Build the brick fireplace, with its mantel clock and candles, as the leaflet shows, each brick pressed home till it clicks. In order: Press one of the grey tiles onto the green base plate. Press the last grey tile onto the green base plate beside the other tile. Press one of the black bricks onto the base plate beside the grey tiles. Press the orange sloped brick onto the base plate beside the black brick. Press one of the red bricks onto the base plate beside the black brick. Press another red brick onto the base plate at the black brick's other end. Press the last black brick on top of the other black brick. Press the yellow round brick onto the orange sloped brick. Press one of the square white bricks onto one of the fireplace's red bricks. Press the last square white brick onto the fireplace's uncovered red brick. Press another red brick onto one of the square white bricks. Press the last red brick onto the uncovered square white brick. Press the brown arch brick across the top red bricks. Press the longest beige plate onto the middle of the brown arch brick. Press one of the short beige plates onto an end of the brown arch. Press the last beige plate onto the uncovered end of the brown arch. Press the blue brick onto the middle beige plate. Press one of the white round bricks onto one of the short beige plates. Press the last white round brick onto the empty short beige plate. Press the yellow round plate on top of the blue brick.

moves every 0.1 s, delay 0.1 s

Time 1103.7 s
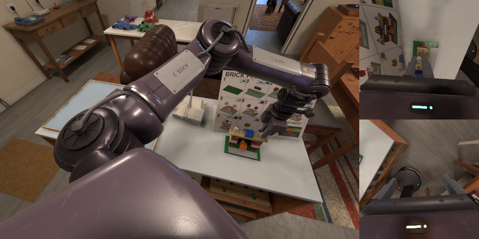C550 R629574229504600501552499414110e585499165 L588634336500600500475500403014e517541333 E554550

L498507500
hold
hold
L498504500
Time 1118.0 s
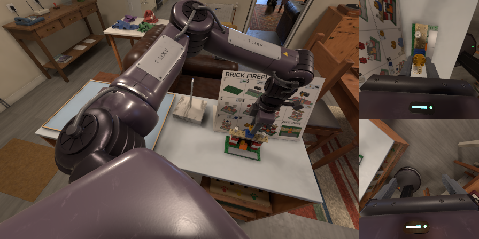C551 R629574229504600501552499414110e585499165 L574626338500600500474500403030e503534340 E554550

L497505500
L497508500
L498507500
L499505500
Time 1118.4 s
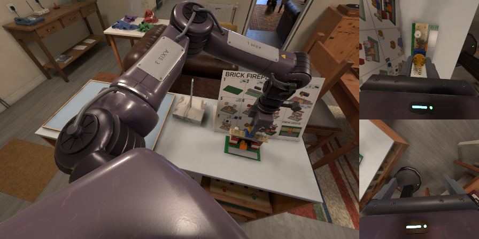C550 R629574229504600501552499414110e585499165 L574629338500600500474500403030e503535340 E554550

L499504500
L499503500
L499502500
L499504499
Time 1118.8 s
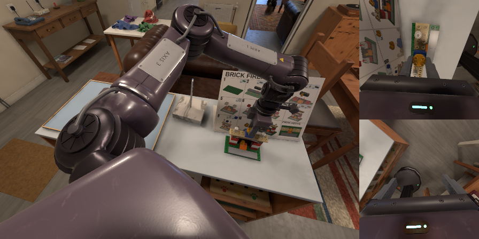C551 R629575229504600501552499414110e585499165 L574631338500600500474500403030e504536340 E554550

L498508499
L498509499
hold
hold
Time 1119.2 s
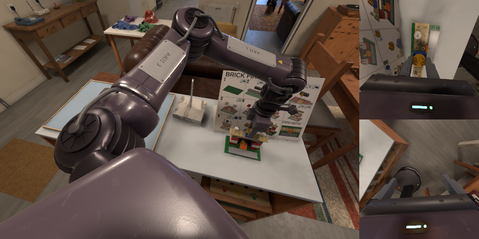C550 R629574229504600501552499414110e586499165 L574633338501600500474501403030e504537341 E554550

L498503499
L498501499500500501510
L498500499500500501507
hold
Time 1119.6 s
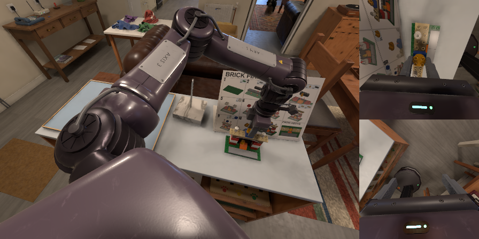C550 R629575230504600501552499414110e586499165 L574632338500600501474501403030e504537341 E554550

hold
hold
hold
L499499500
hold
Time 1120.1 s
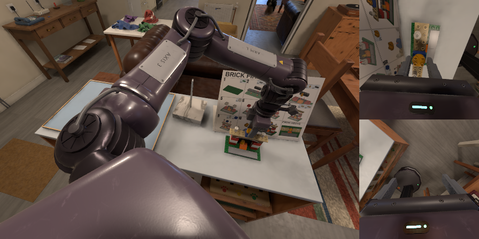C551 R629574229504600501552499414110e585499165 L574633338500600500474500403037e504537340 E554550

hold
hold
L497486499
L493474500500500500540
L478472501500500500540
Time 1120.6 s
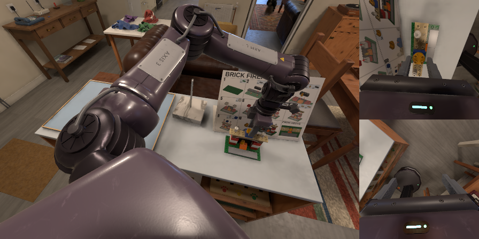C551 R629575229504600501552499414110e585499165 L573629338500600500474500403037e503536340 E554550

L461478501499500500540e464487512
L451487503499500499540
L447496503500500500540
L446500503500500501540
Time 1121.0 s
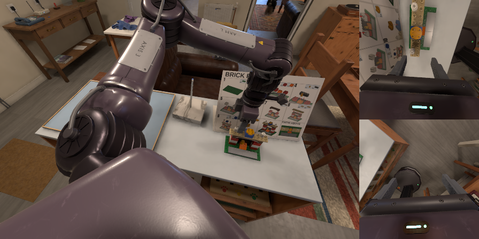C550 R629575229504600501552499414110e585499165 L557621339501600500474500403066e488531345 E554550

L446500503500500501537
L447500503
L450500502e452509500
L458499501e461507497
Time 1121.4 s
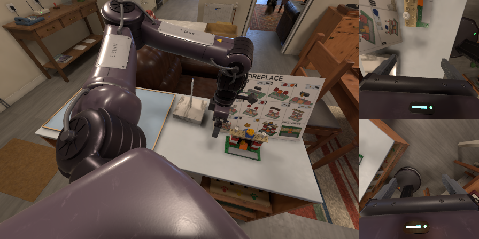C551 R629575229504600501552499414110e586499165 L534621340500600500474500403110e465534348 E554550

L468499500
L479500500
L489500500
L495499500
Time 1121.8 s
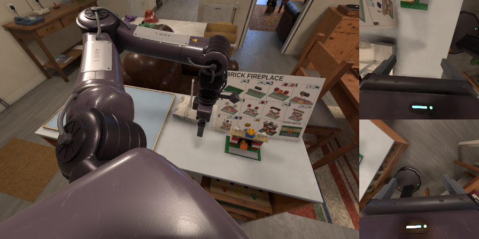C550 R629574230504600501552499414110e586499165 L522621341500600500474500403110e451538347 E554550

L499499499500500500500
L500499499
hold
hold
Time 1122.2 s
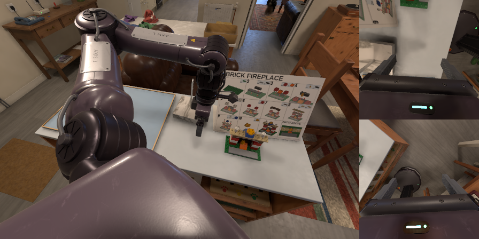C551 R629574230504600501552499414110e586499165 L521621341500600500474500403110e449539346 E554550

hold
hold
hold
hold
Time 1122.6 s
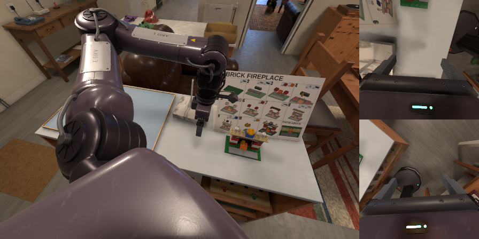C551 R629574230504600501552499414110e586499165 L521621341500600500474500403110e449539346 E554550

hold
hold
hold
hold
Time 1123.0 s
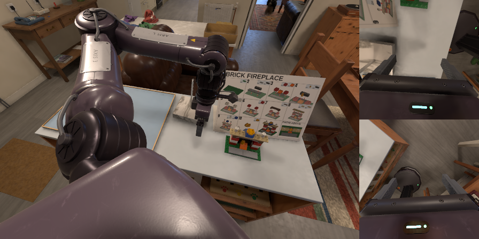C551 R629574230504600501552499414110e586499165 L521621341500600500474500403110e449539346 E554550

done
